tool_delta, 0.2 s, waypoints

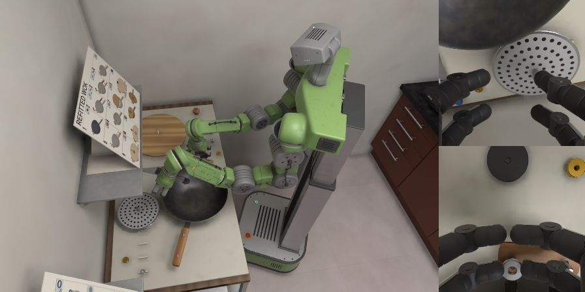R -71 1226 934, 2 98 20, 99 0 -10, 2, tips 18 -11 128, 18 7 127, -18 15 130, -18 -15 130. L -225 1130 682, -38 92 7, -18 0 -98, 39, tips 18 27 147, 18 -28 147, -18 -27 146, -18 27 147. Base. Camera 1327, 2 78 63, 100 -2 0

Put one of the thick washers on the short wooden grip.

R499500504500500500499t500500500i500500500m500492496r500508496 L500500500500500500501i500499500m500500500r500499500 B500500500
